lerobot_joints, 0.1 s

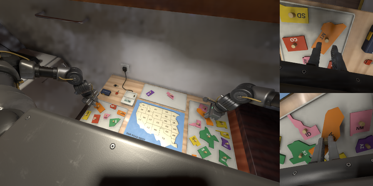R joints 86 47 -120 98 -57 -7 -116, 476 -377 80, 0 0 -100, 97 -26 0, 10. L joints 84 67 -124 116 -55 -18 37, 350 439 76, -1 0 -100, 99 -13 -1, 24. Torso joints 804. Base. Camera 118 19 728, 53 15 -83, 27 -96 0
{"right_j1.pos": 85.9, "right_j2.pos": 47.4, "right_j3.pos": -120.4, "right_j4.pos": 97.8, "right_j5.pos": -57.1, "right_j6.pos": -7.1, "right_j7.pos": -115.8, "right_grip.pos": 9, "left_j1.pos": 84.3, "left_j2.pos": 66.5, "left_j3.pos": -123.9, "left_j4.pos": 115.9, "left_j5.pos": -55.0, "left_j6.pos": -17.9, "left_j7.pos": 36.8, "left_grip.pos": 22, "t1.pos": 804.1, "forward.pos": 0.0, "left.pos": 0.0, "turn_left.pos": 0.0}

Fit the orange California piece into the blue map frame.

{"right_j1.pos": 83.9, "right_j2.pos": 44.0, "right_j3.pos": -116.5, "right_j4.pos": 103.5, "right_j5.pos": -60.9, "right_j6.pos": -11.2, "right_j7.pos": -87.2, "right_grip.pos": 0, "left_j1.pos": 79.4, "left_j2.pos": 66.2, "left_j3.pos": -121.1, "left_j4.pos": 113.6, "left_j5.pos": -53.1, "left_j6.pos": -19.2, "left_j7.pos": 34.6, "left_grip.pos": 22, "t1.pos": 805.2, "forward.pos": 0.0, "left.pos": 0.0, "turn_left.pos": 0.0}
